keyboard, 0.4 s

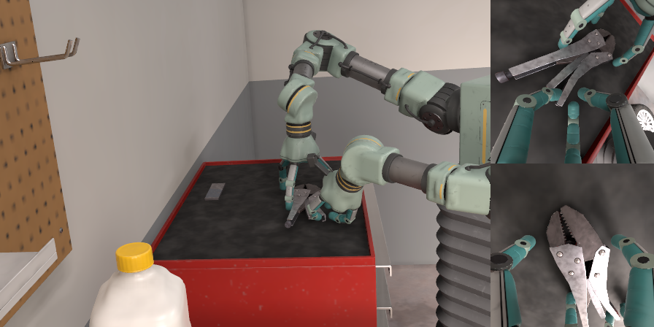R 97 521 1450, -1 100 5, 59 5 -81, 133, tips 0 -70 147, 63 37 147, -71 37 144. L 143 519 1307, -24 70 68, 28 -62 73, 21, tips 0 19 146, 18 -15 146, -12 -4 143. Camera 1499, -2 29 96, 100 8 0

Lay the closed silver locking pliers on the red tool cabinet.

R> a1 r6 x3 middle 9 1 2 L> d1 r2 s3 z17 index 2 5 0 middle -5 -5 2
